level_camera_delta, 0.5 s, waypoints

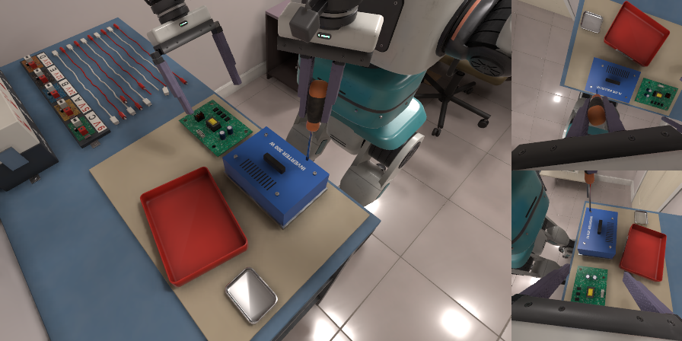R -121 442 526, 34 87 -37, -74 1 -67, 128. L 86 364 377, 0 100 -1, -92 0 38, 29. Base. Camera 614, -4 82 57, 100 5 0

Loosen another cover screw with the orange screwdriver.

R500500500500500500500 L517501481499600500471 B500500500
